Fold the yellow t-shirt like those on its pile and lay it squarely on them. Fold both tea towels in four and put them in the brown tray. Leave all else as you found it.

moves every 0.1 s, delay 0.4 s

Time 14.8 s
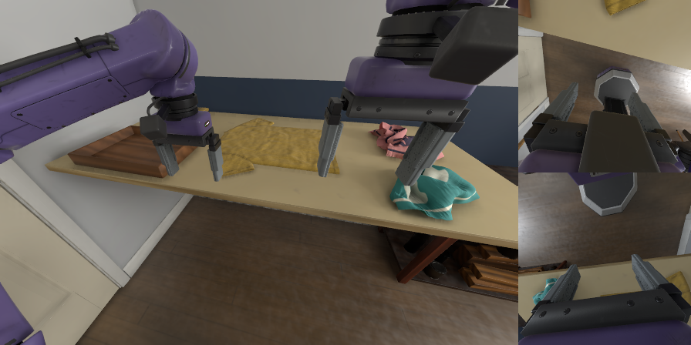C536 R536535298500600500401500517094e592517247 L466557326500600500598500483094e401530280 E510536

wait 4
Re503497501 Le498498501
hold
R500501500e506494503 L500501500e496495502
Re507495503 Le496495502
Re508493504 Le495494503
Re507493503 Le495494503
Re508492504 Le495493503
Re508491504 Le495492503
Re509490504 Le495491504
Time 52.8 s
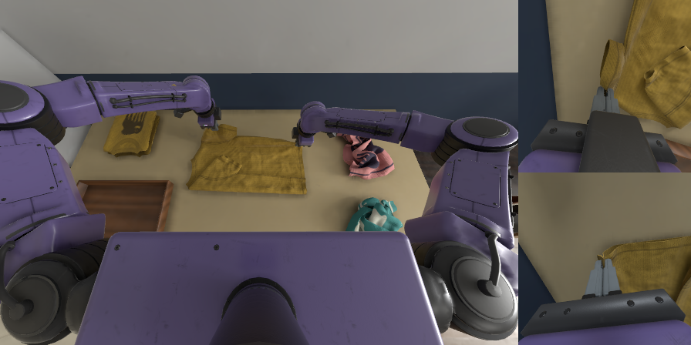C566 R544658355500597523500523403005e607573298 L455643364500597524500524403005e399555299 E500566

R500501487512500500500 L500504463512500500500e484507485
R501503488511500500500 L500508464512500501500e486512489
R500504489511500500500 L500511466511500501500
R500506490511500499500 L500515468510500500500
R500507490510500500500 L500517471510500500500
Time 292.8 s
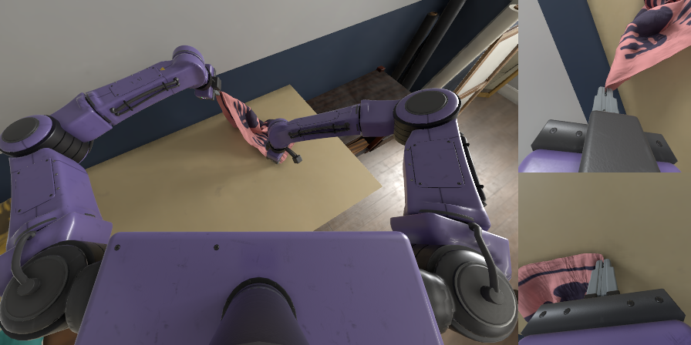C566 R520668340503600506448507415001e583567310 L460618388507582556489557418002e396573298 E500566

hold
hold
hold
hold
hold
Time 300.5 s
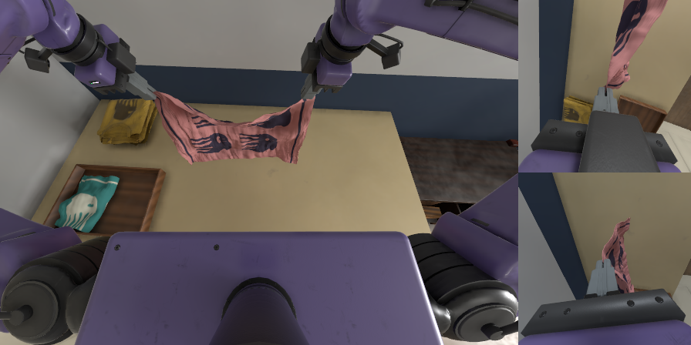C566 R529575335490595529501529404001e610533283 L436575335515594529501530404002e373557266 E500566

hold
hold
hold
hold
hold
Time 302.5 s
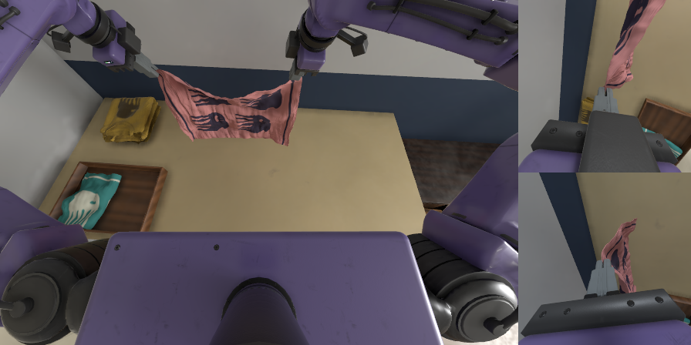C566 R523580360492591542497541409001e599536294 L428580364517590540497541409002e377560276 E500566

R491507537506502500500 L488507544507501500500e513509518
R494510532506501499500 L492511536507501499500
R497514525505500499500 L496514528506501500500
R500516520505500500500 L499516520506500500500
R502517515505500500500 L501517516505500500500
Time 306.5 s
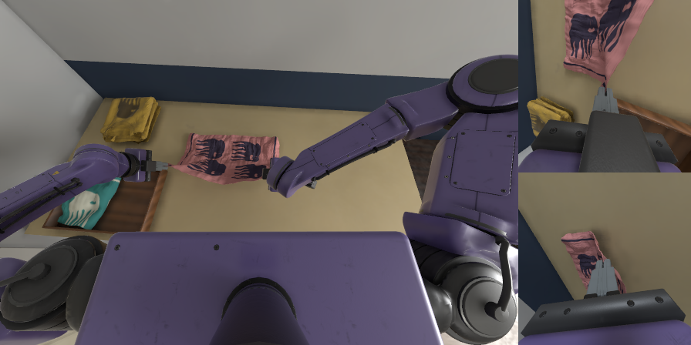C566 R513639310493590542493542409001e589551306 L416639317518590540493542409002e369564224 E500566

hold
hold
R504497510496500500500 L500496507496499501500
R508494520492499500500 L500493514492498501500
R511491529489498500500 L500491521489498501500
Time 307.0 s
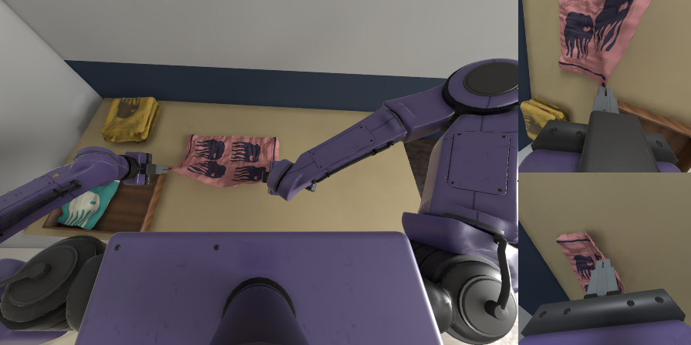C566 R513640309493591541494541409001e589552307 L416640316518590539493541409002e369564224 E500566

R511491531488497501500 L501492523488498501500
R510494533488498501500e521506490 L502495528487498501500
R508497535487499501500e515509494 L503498533487499501500
R507501538487500501500e507512499 L504500538487500501500
R507503540487500501500e501511502 L505502540487500501500
R506507540487500501500e495513506 L504507540487500501500
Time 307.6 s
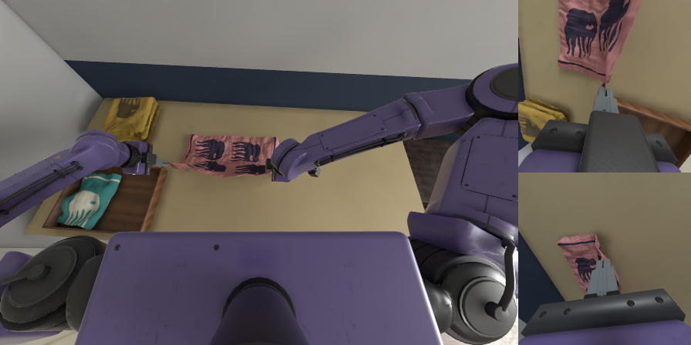C566 R516637318492595529496529404001e598551302 L415637323516595528495529404002e367568238 E500566

R505511539487500501500e488516510 L504512540487500501500
R504515539487500501500e484517512 L503515540487500501500
R503517539487500501500e479519514 L503517539488500501500
R502521537488500501500e477522514 L503521537489500501500
R502524535489500500500e474525514 L502524535490500501500
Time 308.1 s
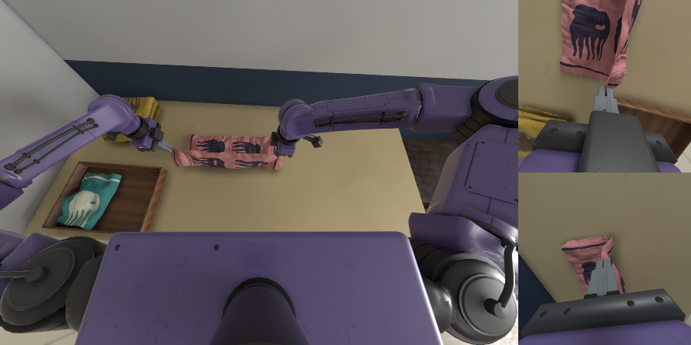C566 R519638333491599512495512401001e600555302 L417638337515598510496511401002e369573258 E500566

R502527533490500500500 L502527533490500501500
R502527531491500501500 L501527531491499501500
R502526526493500501500 L501527526492499501500e536516533
R501524521494500500500 L500525521494500501500
R501522518495500500500 L500523518495500500500
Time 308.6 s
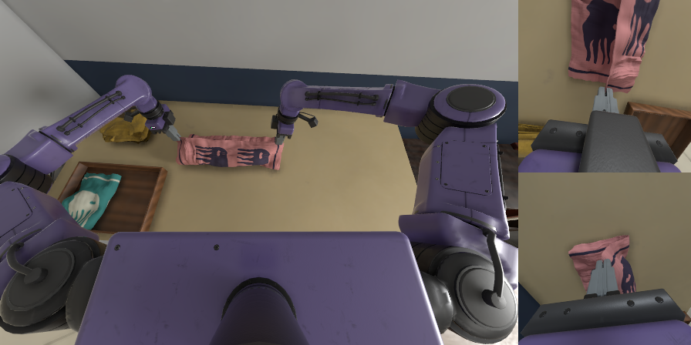C566 R520646349490599493495492400001e591564308 L418646354515599492495493400002e380579281 E500566

R500520515496500500500 L499520515496500500500
R500514511 L499514510
hold
hold
hold
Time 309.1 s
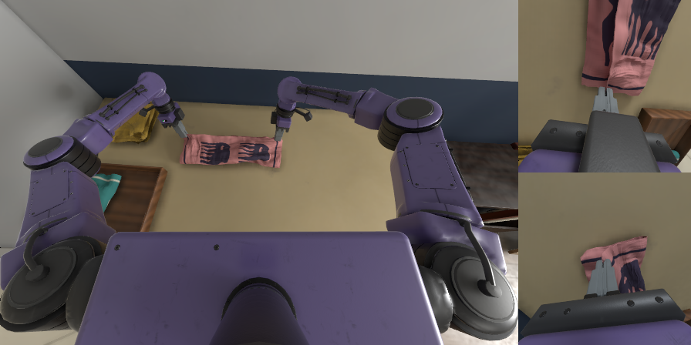C566 R521657361489598481496480402001e578575311 L419657365514597480496480402002e396585296 E500566

hold
hold
hold
R501506503 L501506502500500501500
R501511506 L501511503500500502500
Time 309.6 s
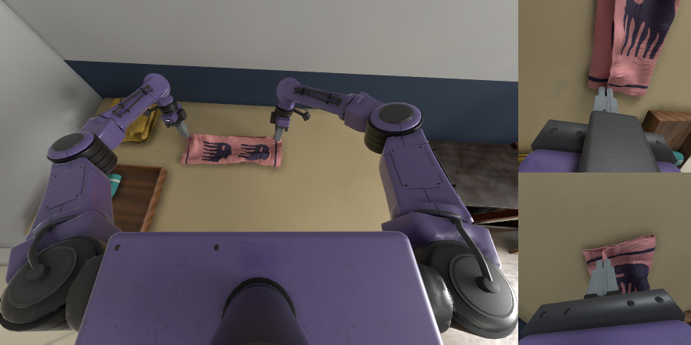C566 R521660364489597479496478402001e574578312 L419660368514596478496478402002e401587299 E500566

R502517509 L502516504500501503500
R501517510499500500510 L502517505500501503510
R501512507500500500508 L502512504500501502508
R500506504500500500500 L501506502
hold
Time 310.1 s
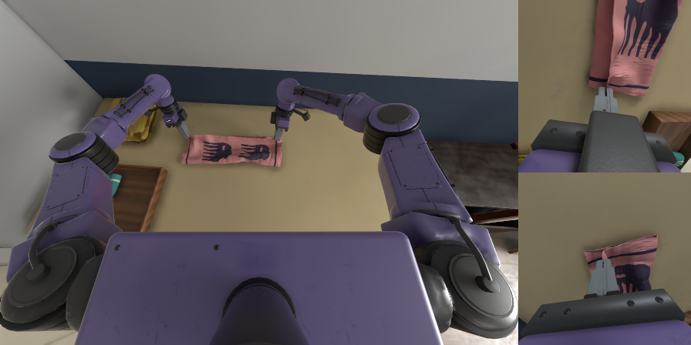C566 R521662364489597479496479402001e573579312 L419662368513597478496478402002e402587300 E500566

R500500500500500500509 L500499500500500500508
hold
hold
hold
R501499501501500500500 L500499501501500500500
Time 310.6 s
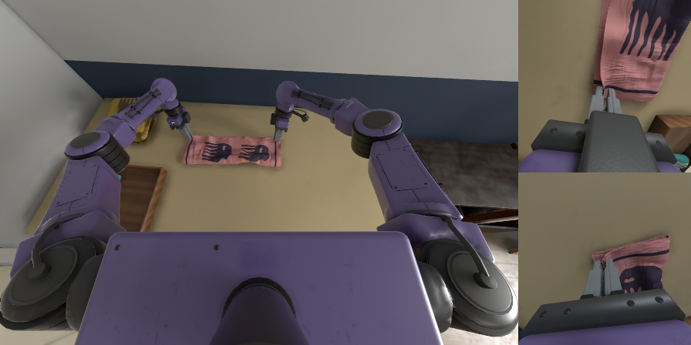C566 R521667367489597479496478403011e568583312 L419667370511597478495478403014e407589302 E500566

R501496504505500500500 L500497505505500500500
R502493509509500499500 L499494509510500499500
R502491513513500499500e519489499 L499491513513500499500
R503488513514500499506 L499489512514500499505
R505482506513500500500 L499482507512500500500
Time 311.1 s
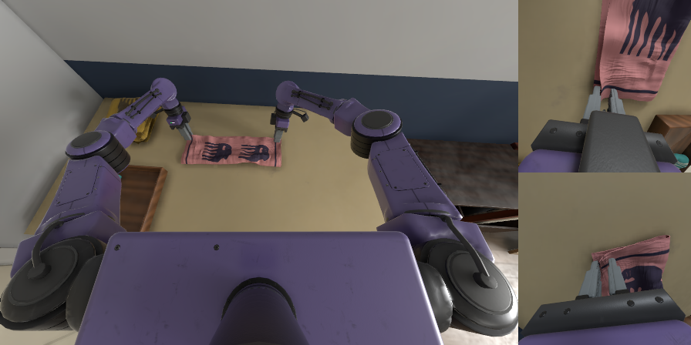C566 R521666367489597479496478402018e569582312 L419666370511597478495478402018e406589302 E500566

R507473499512500500504 L498474501510500501506e473490482
R508468492511500500500 L498467496509500501500
R507467490510500499500 L499466493508500501500
R505476493507500499500 L499476494
L500488497503500500500
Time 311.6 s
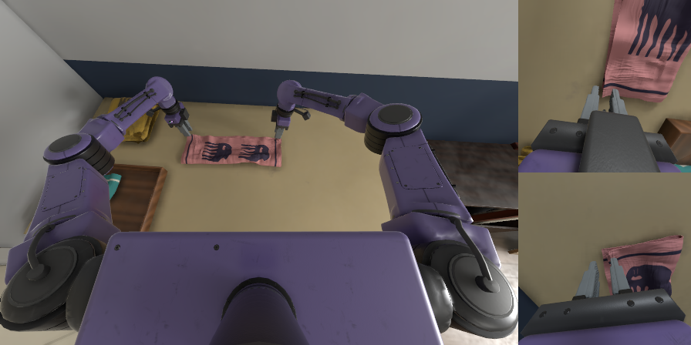C566 R523661371490599497496496400028e579575311 L419661374511599495495496400028e396585296 E500566

L500498500
R500501501
hold
R501499498500500500503 L500500499499498500500
R509496492501500500500e512499496 L500501497499492500500
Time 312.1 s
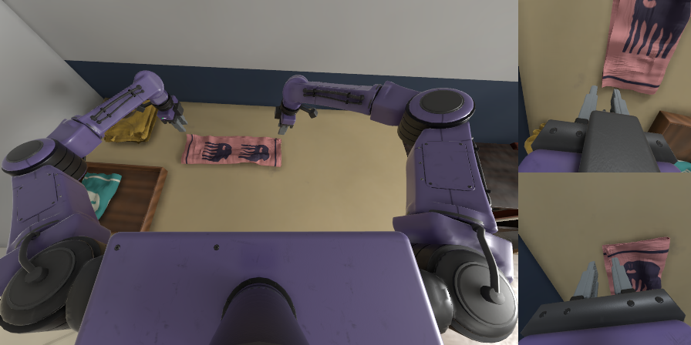C566 R525651369491599509496508400028e586567310 L418651373510599504495505400027e389582292 E500566

R518493486 L500502495498485500503
R525491482502500499503 L500503493498480500500
R528490480502500499505 L501503492497479500500
R528491479501500498500 L501503491497479500500
R528491480501500498503 L500504491497478500500e496501495
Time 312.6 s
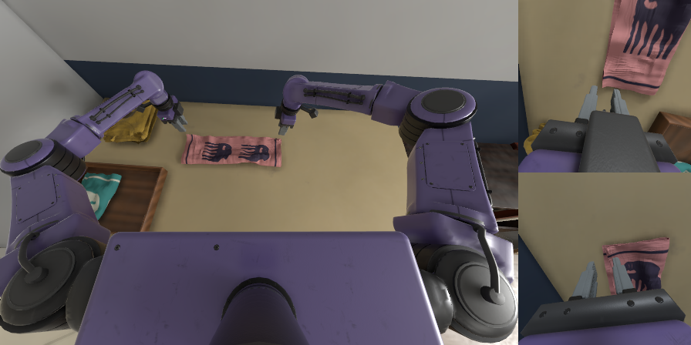C566 R525651368491599508496508400031e587567309 L419651372510599504498505400027e389582291 E500566

R527491480e527492482 L500504492498478500500
R527491480501500498503e528494480 L500504492498478500503
R527490480501500498500e527495479 L501503492498479500500
R527490480e525496479 L501503492497478500500
R527490480501500499500 L500503492497478500500
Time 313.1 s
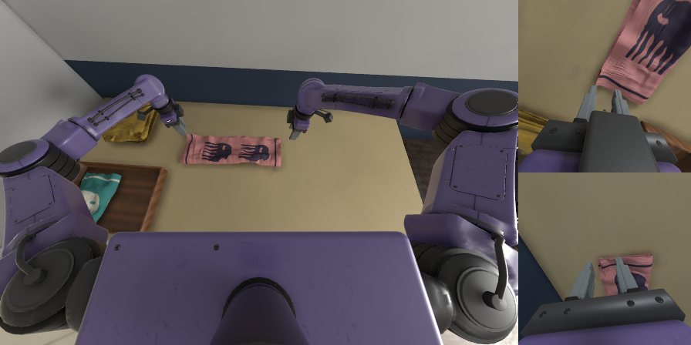C566 R537647360492599511496511401039e600562303 L419652369509600504528501404030e387581290 E500566

R527491480501500498505 L500504492497478500503
R528491480502500498500 L500504492498478500500
R527490480 L501503492498479500500
R528490479501500499500 L501503492498479500500
R527490480501500499505 L501503492497479500500
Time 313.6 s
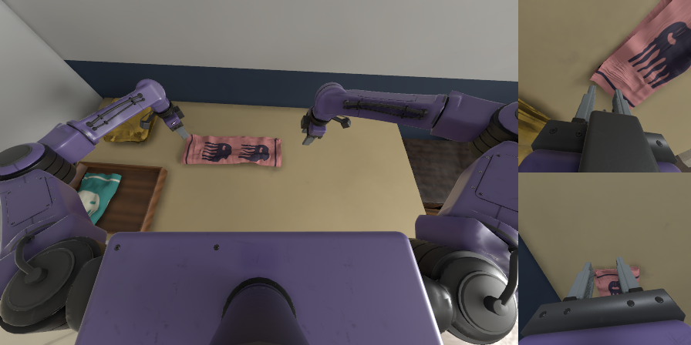C566 R548643352494599513496513401042e612559294 L419654366508600503558498419033e386581288 E500566

R527491480501500498500 L500504491497478500500e497501496
R527491480501499498503 L500504491497478500503
R527490480501500498500 L500503492498478500500
R527491480501500498500 L501503492498478500504
R528491480501500498500 L501503492498478500500
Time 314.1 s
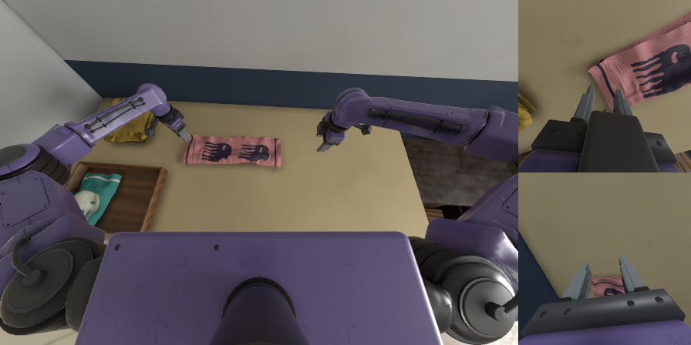C566 R561638342496599516496516401052e624559279 L419656362507600502583495444036e384579286 E500566

R528491480502500498505 L500504492497478500505
R528490480 L500504492497479500500
R525491481501500498500 L500503493498480500500
R518494486 L500502494498486500500
R509497493500500499500
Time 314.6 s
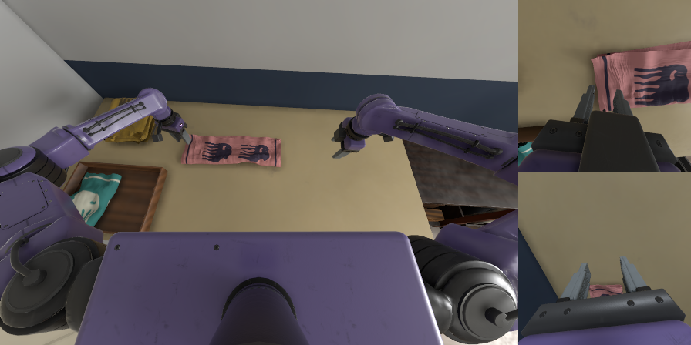C566 R572634334499598518497518402055e630562267 L419657359507600501596494471041e383579285 E500566

hold
hold
hold
L500517500e502509500
L500532500e506517503
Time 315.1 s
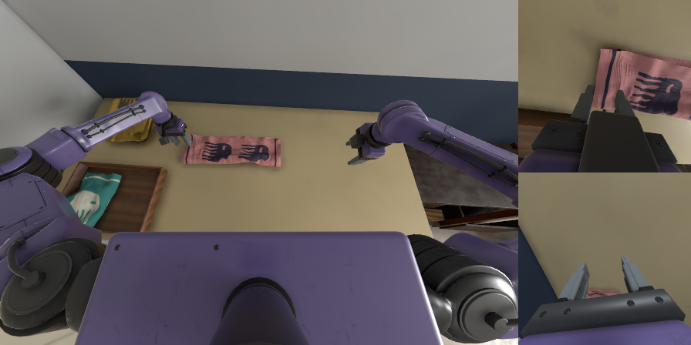C566 R581631328500598520498520402060e634568253 L419659356507600499600493497041e382578284 E500566

L500539499
L499530500
L501517500501500500500
L502507500501499500495
L504504500
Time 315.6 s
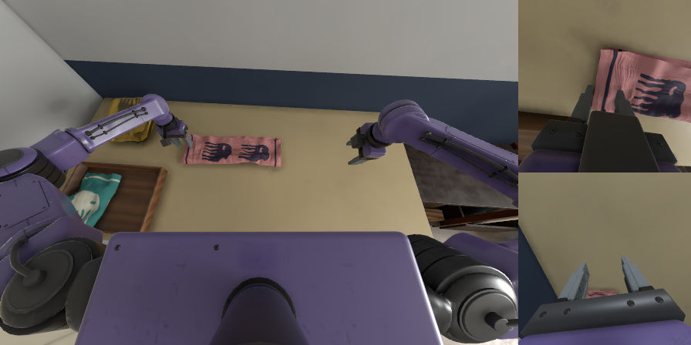C566 R581631328500598520497520402060e634567253 L419665356507600499600493496041e384582285 E500566

L505504500500500499493
L507504499
L508503499499501498493
L509503499
L508503500499500499493
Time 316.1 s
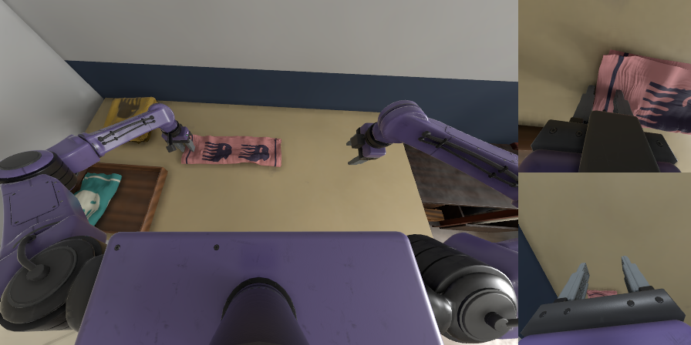C566 R581631328501598520497520402060e634568253 L419670357506600500600494497037e385584286 E500566

L508503500
L506503500500500499494
L505503499
L505503499
L504503499499500500493
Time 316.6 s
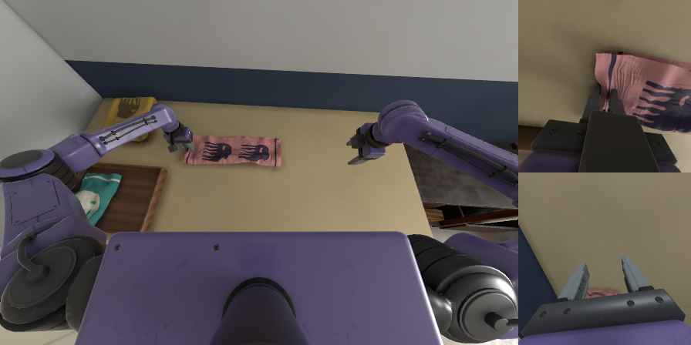C566 R581631328501598520497520402060e634568253 L421670356506600500600494497019e385584287 E500566

L503503499499500500493
hold
hold
hold
hold
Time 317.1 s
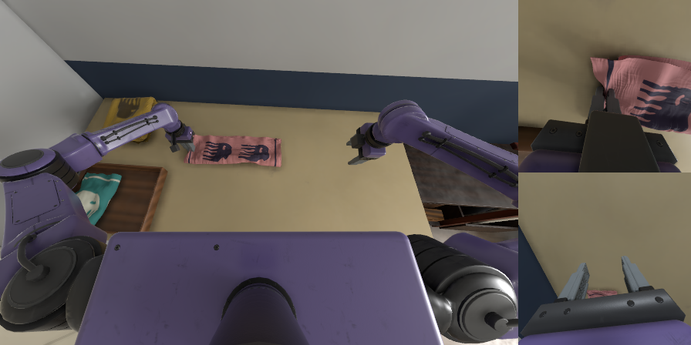C566 R581631328501598520497520402060e634568253 L423670357507600500600493497008e386584287 E500566

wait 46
L501498499
L502487499
L506473499
L510459500500500500495e495486498
L511461500
L507475500
L503491499
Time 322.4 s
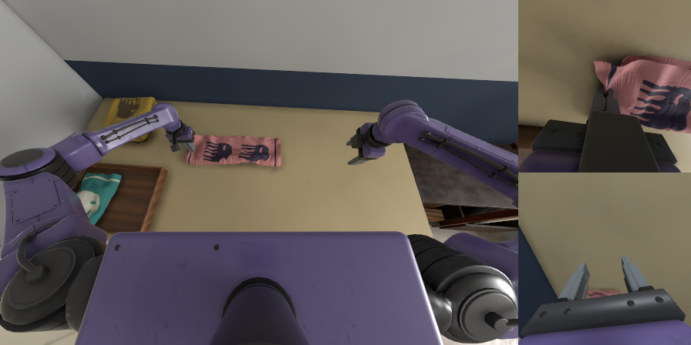C566 R581631327501598520497520402060e635568253 L424668356507600499600493497005e385582286 E500566

hold
hold
L500500500
hold
hold
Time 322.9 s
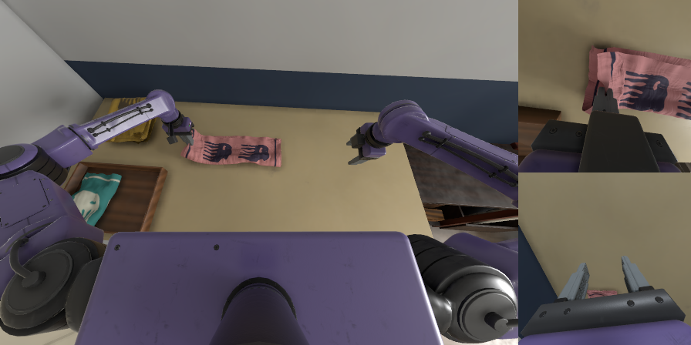C566 R581631328500598520497520402060e634568253 L427657356507600499600493497002e384579286 E500566

hold
L495511500500500498500
L491521500500500496500
L487530500500500494500
L488530501500500494510
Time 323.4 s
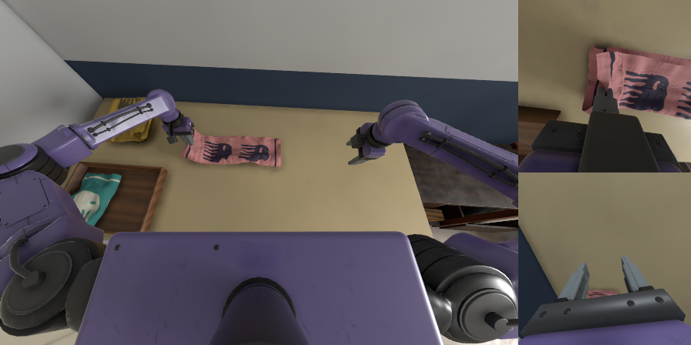C566 R581631328501598520497520402060e634568253 L427657356507600499600493497002e384579286 E500566

L490522500500500495509
L494511500500500497509
L496502500
L496498500500500500512
L491491500
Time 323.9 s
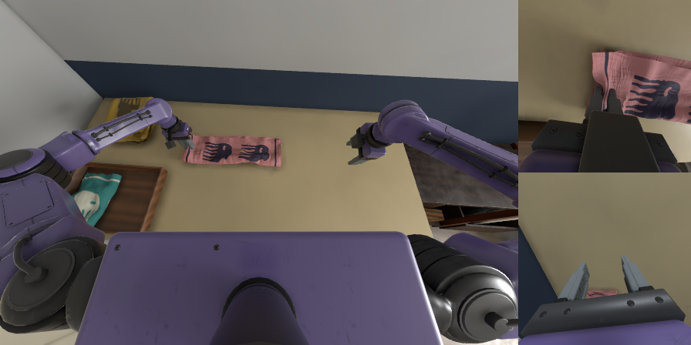C566 R581631328501598520497520402060e635568253 L423667356514599499599486497012e384582285 E500566

L486482500500500501506e493494493
L489468500501500503500e492491493
L500459500501500505503
L522462499501501506500
L542473498500500505504
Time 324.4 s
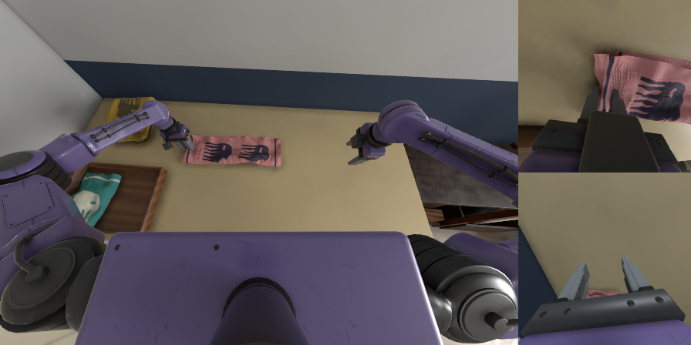C566 R581631328500598520497520402060e634568253 L420666356515599499599485497030e383582284 E500566

L556484497499500504500
L560488498500500504500e520497524
L560490497e522499524
L560490497500500503500e526498526
L560492497500500502500e529496527
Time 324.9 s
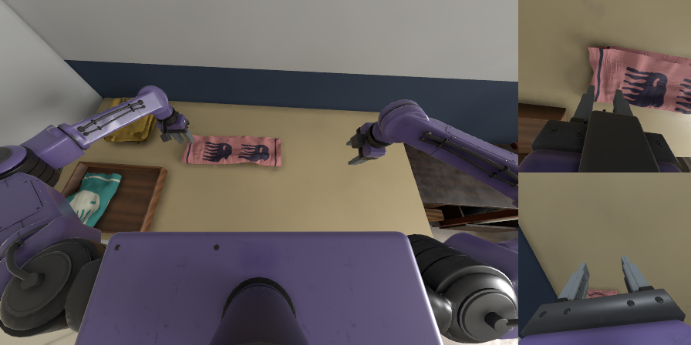C566 R581631328501598520497520402060e634568253 L429652356508600500600492497036e383576286 E500566

L561494497500500503504e534498528
L561496498e538499528
R500500500 L561497498500500503500e540498526
L561500498e544500525
L561501497500500503503e546501522
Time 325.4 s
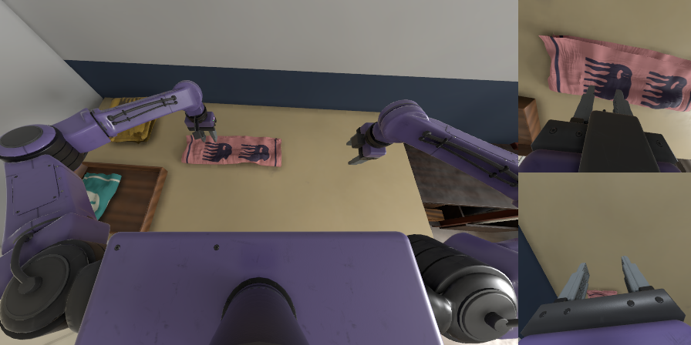C566 R581631328501598520497520402060e635567253 L453648355504600500600496497036e392575295 E500566

L561503498e551502521
L561506498501500503500e552502517
L560509498e554505514
L560510498501500502500e557508510
L559513498501500502500e560510506
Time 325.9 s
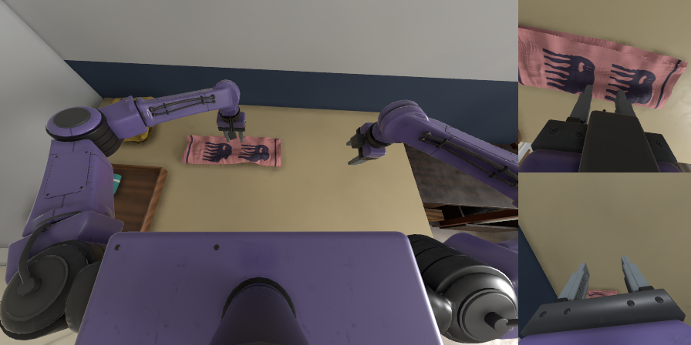C566 R581631328501598520497520402060e634568253 L482648354499600499600501497043e414576308 E500566

L558515497501500502503e563512502
L558518497501501502500e564514496
L555517498501501502500e564513491
L539513498e545511491
hold
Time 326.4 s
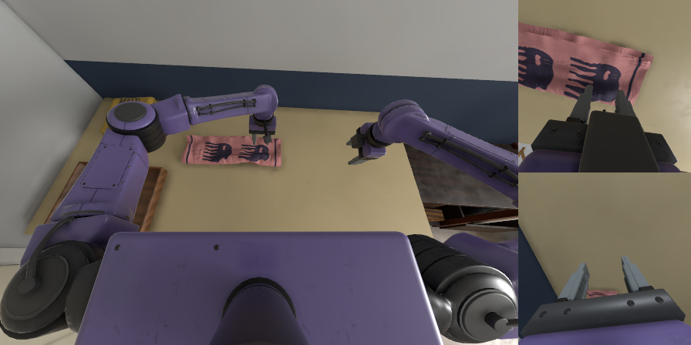C566 R581631327501598520497520402060e634568253 L508653353495600500600505497045e440579312 E500566

hold
hold
hold
hold
hold
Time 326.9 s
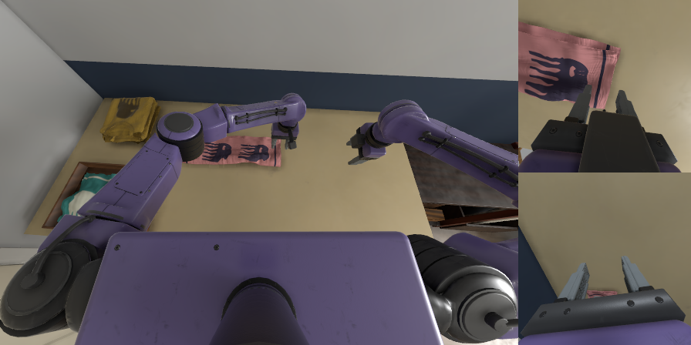C566 R581631328500598520497520402060e634568253 L522657352493600500600507496046e456582310 E500566

hold
hold
hold
L499510500500500501500
L499520500
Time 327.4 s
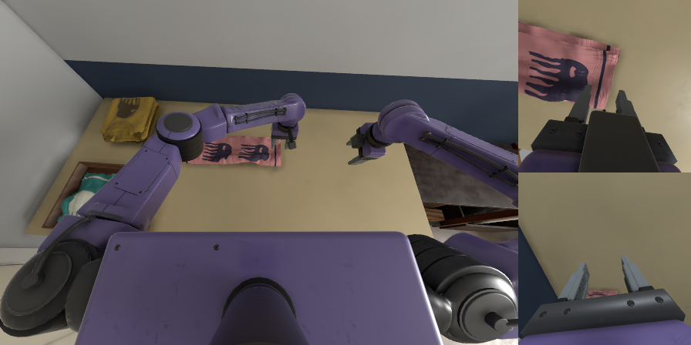C566 R581631327500598520497520402060e634568253 L522657352493600501600507496046e456582310 E500566

L499529499
L499530499500500501500
L499526499
L499522500
L498514500
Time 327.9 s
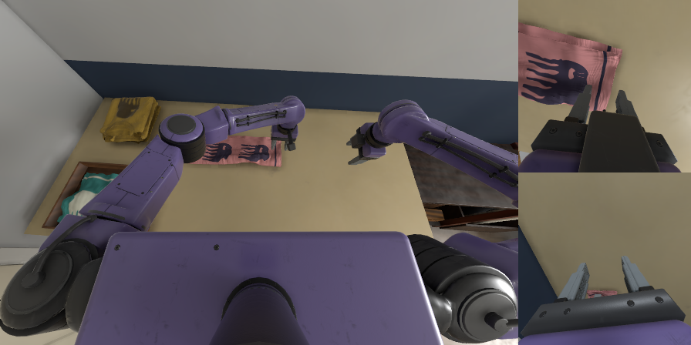C566 R581631328501598520497520402060e634568253 L522661352492600501600508496046e457583309 E500566

L497507500500500500494
L496504500
L494504500500500501494
L493504500e496504501
L492504500500500501494e496504501
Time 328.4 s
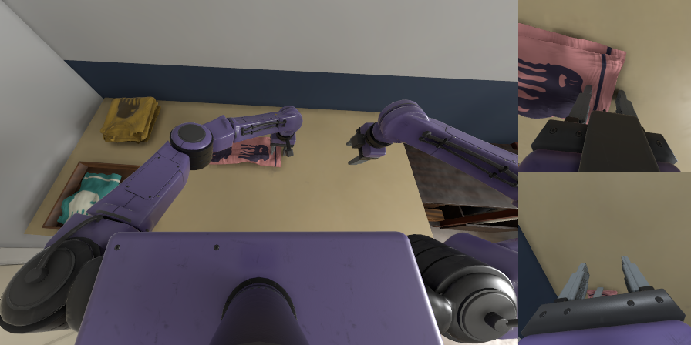C566 R581631328501598520497520402060e634568253 L522670353492600501600508497041e461588308 E500566

L491504500e496503501
L491503500500500502493e495503500
L491503500e495502500
L491503501500500502494e498501501
L492503501e498500501
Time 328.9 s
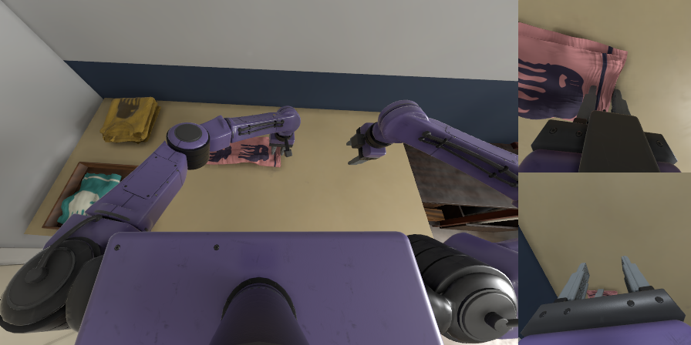C566 R581631328500598520497520402060e634568253 L521670352494600500600506497031e459589308 E500566

L493503501500500501492
L493503500
L493503500
L494503500500500501493
L496503500500500501493
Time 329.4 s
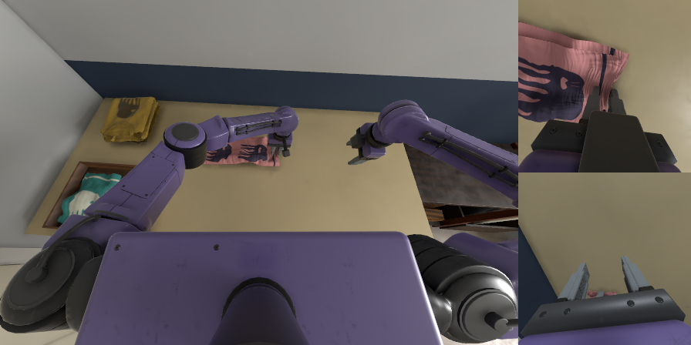C566 R581631328500598520497520402060e634568253 L519670353492600501600508497014e457589308 E500566

hold
L499504501499500500495
hold
L499504500
L499504500500500500500
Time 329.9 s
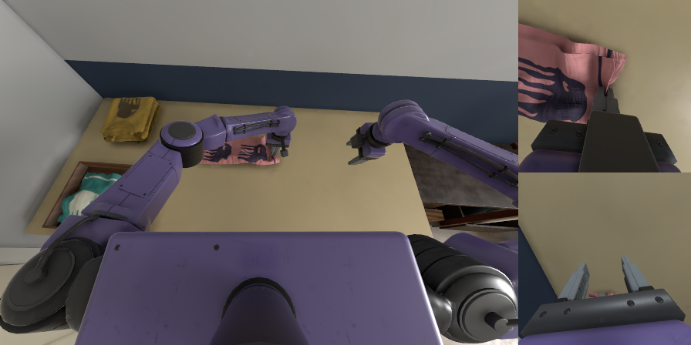C566 R581631328501598520497520402060e635568253 L517670353492600501600508497005e455588309 E500566

hold
L499498500
L497487500
L494473500
L489459501e478478509
L489461500
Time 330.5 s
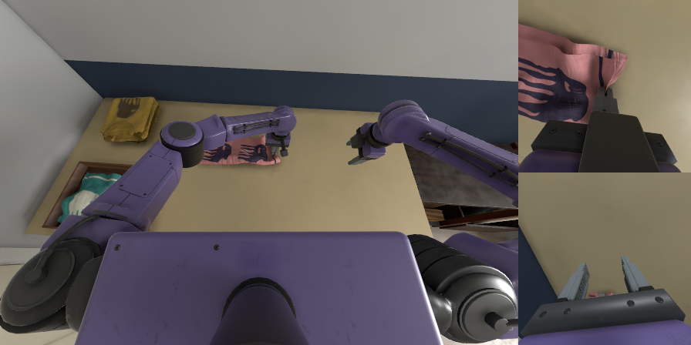C566 R581631328501598520497520402060e634568253 L517670353492600501600508497002e455588309 E500566

L492475500
hold
L499498500
hold
hold
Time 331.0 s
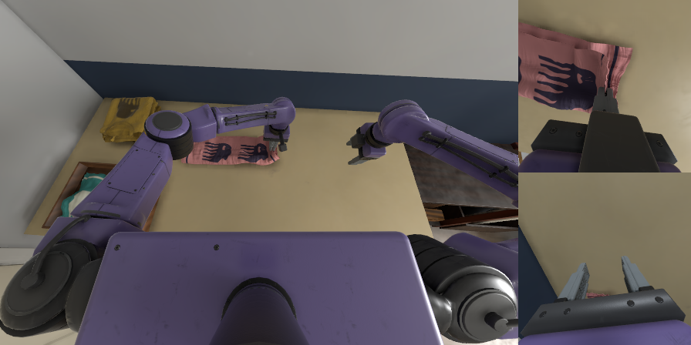C566 R581631328500598520497520402060e634568253 L514659352492600501600508497002e449582311 E500566

hold
L501511499500500497500
L502522499500500494500
L503530499
L504529500e503519495
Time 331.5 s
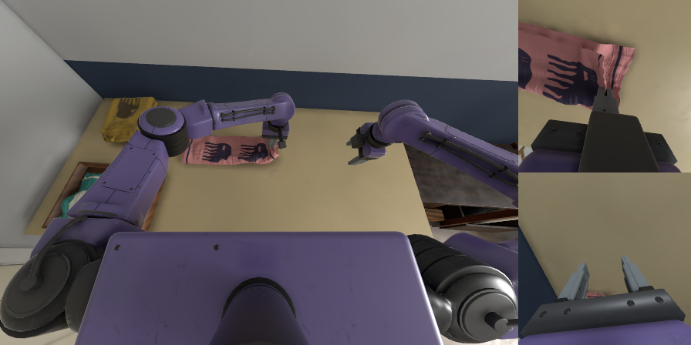C566 R581631327500598520497520402060e634568253 L513657352492600500600508497002e448580312 E500566

L504519500
hold
L501502500
hold
hold
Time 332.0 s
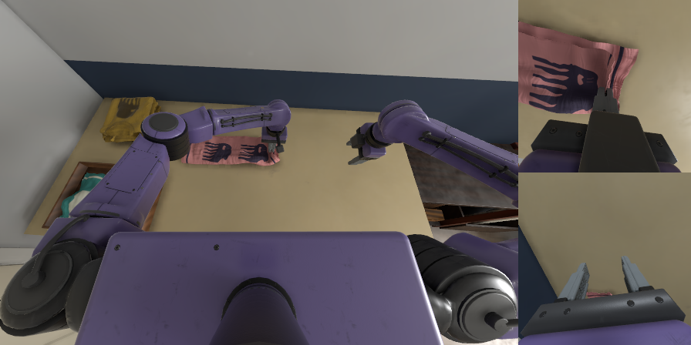C566 R581631327501598520497520402060e635568253 L515666352497600500600503497002e448587310 E500566

L496504500499500493500
L494508500499500488500
L493510500499500488500
L496509500499500492514
L502505500499500496500
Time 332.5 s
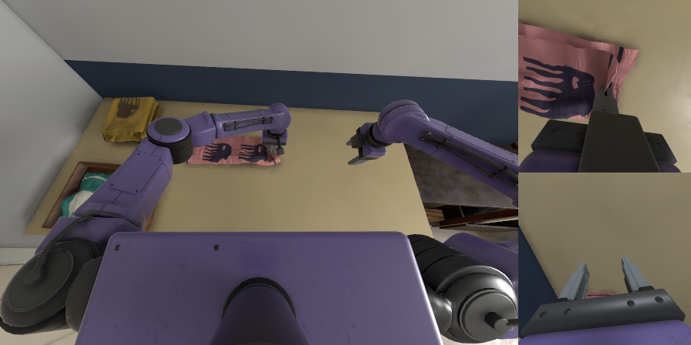C566 R581631328501598520497520402060e634568253 L515667352497600501600503497002e448587310 E500566

L507502500500500498521
L510502500
L510502500500500501500
L507503500500500504500
L504504500500500507500
